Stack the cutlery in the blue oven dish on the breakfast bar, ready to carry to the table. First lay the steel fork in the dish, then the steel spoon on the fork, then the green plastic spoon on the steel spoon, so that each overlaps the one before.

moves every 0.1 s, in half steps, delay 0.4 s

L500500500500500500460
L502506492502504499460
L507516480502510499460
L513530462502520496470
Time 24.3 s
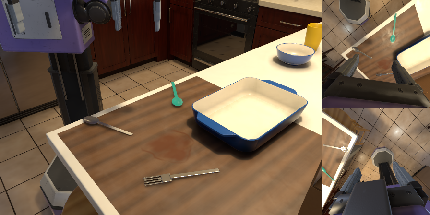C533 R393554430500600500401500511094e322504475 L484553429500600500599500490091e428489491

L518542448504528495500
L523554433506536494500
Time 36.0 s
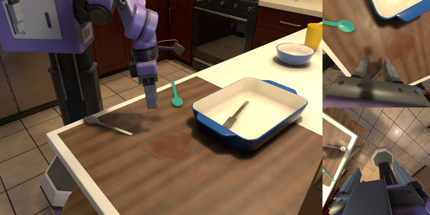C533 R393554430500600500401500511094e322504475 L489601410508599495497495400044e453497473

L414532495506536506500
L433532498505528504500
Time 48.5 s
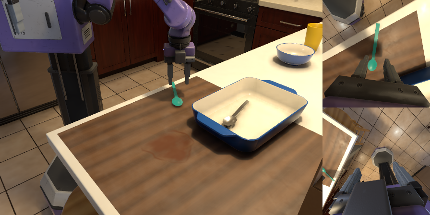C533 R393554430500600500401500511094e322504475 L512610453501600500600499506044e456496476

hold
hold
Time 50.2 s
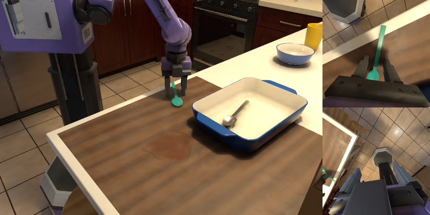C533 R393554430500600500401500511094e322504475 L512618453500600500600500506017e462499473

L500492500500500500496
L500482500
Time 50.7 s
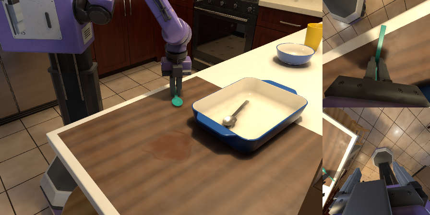C533 R393554430500600500401500511094e322504475 L512618453500600500600500506010e462499473

L498462501
L500474500
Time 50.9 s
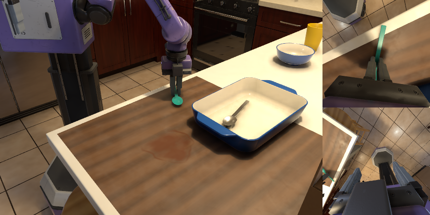C533 R393554430500600500401500511094e322504475 L512616453500600500600500506010e460498474

hold
L500496500
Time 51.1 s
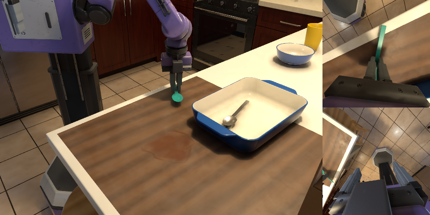C533 R393554430500600500401500511094e322504475 L512612453500600500600500506010e458496475

hold
hold
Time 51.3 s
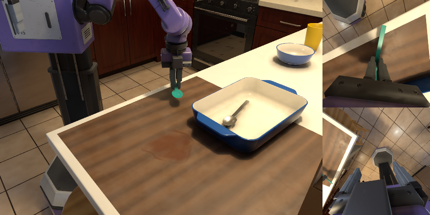C533 R393554430500600500401500511094e322504475 L512609453500600500600500506010e457496476

L503482498e487498498
L508464493500502500500
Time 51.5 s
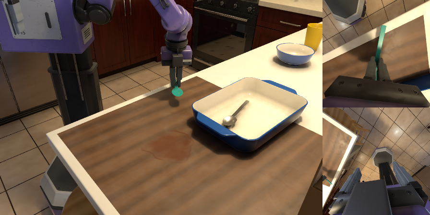C533 R393554430500600500401500511094e322504475 L512609453500600500600500506010e457495477

L524446481500510500500
L540440469500518500500
L563442453500528500500
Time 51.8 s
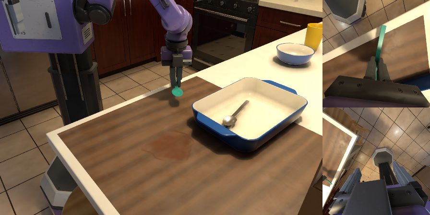C533 R393554430500600500401500511094e322504475 L512609453500600500600500506010e456495477

L581448440497536499500
L594458430497540499500
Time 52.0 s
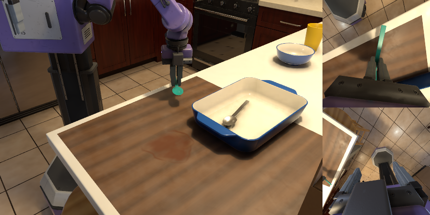C533 R393554430500600500401500511094e322504475 L513605452500600500600500505010e455495477

L599466425497544499500
L600476422497544499500e584550478
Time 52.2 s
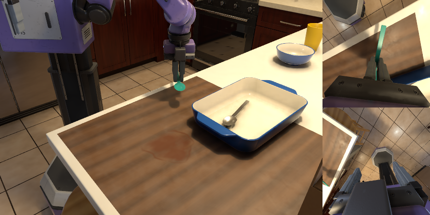C533 R393554430500600500401500511094e322504475 L517600449500600500600500498010e456495477

L602482421497544499500e590562475
L602496421497546499500e593576473
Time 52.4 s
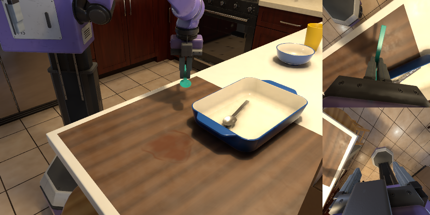C533 R393554430500600500401500511094e322504475 L525596443499600499599500486010e462496477

L601512424496544500500e596590473
L590540433496540500500
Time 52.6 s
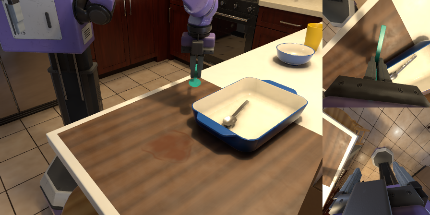C533 R393554430500600500401500511094e322504475 L531594438499600499597501477010e469500476

L576564443496532500500
L552578462497522499500
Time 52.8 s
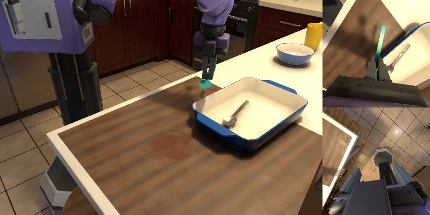C533 R393554430500600500401500511094e322504475 L539592432499600499594501465010e477506473

L531580477497514499500
L512570488
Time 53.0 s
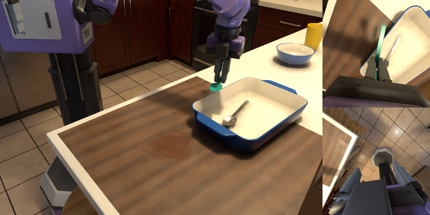C533 R393554430500600500401500511094e322504475 L548593425498600498588501453010e485514471

L504558495
L499540498
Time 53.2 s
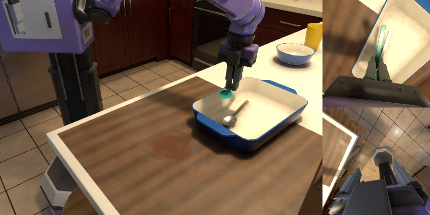C533 R393554430500600500401500511094e322504475 L555600420497600498583501444010e491523469

L500528500
L499518498
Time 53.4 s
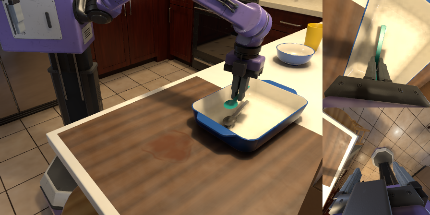C533 R393554430500600500401500511094e322504475 L557605419497600498581501442010e493528468

L500512500
hold
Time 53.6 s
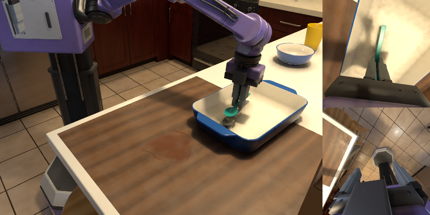C533 R393554430500600500401500511094e322504475 L557611419498600497581500441010e493530467

hold
L498500501
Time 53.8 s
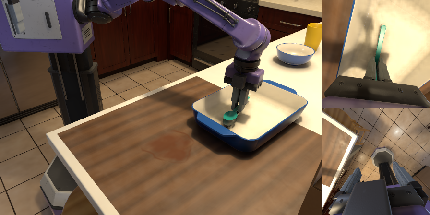C533 R393554430500600500401500511094e322504475 L557613419498600497581500441010e494531467

hold
hold
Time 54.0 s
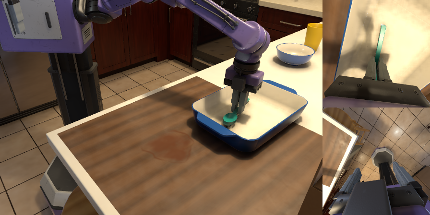C533 R393554430500600500401500511094e322504475 L557613419498600497581500441010e494531467

hold
hold
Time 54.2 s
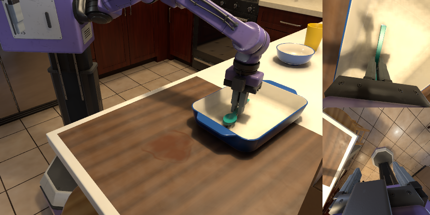C533 R393554430500600500401500511094e322504475 L557614419498600497581500441010e494531467

L500500500500500500514
hold
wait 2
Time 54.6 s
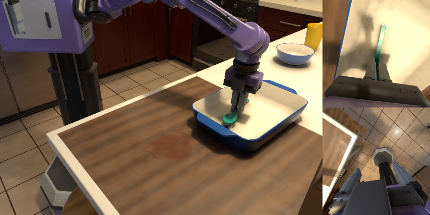C533 R393554430500600500401500511094e322504475 L557614419498600497581500441011e494531467

L498492501
L497480502
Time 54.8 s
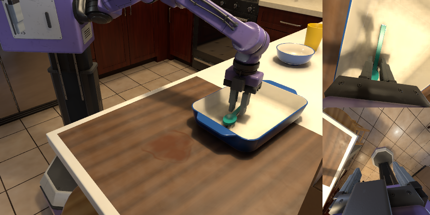C533 R393554430500600500401500511094e322504475 L557614419498600497581500441024e494531467

L495462503
L493444504
L489426509500500500536
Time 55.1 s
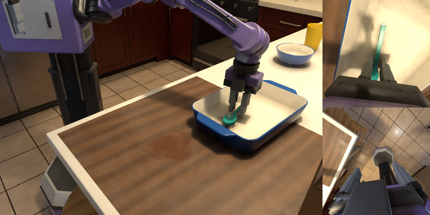C533 R393554430500600500401500511094e322504475 L557614419498600497581500441024e494531467

L483410515
L472400524
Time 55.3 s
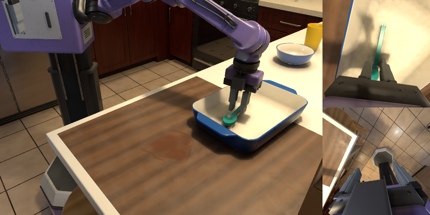C533 R393554430500600500401500511094e322504475 L557611419498600497581500441024e493530467

L459400533e452416529
L452408540
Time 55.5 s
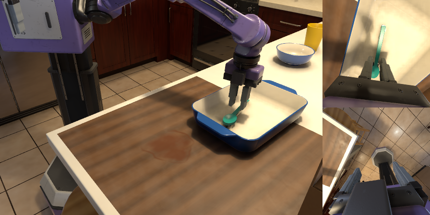C533 R393554430500600500401500511094e322504475 L556606419498600497581500441039e492526468

L450422541
L456438535
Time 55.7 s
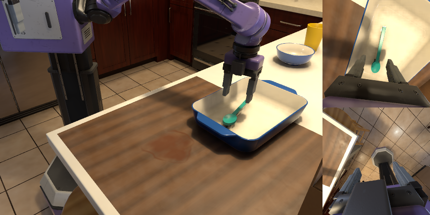C533 R393554430500600500401500511094e322504475 L554598421498600497581500441060e490520471

L465454530
L476468521
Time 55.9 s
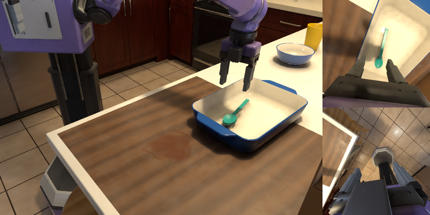C533 R393554430500600500401500511094e322504475 L549588425498600496581500441060e486513473

hold
hold
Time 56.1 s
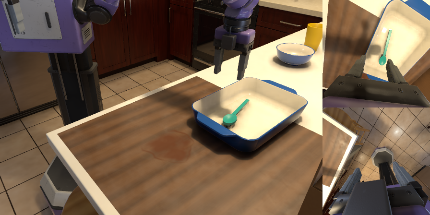C533 R393554430500600500401500511094e322504475 L546583428498600496581500441060e481507476

hold
L497500499
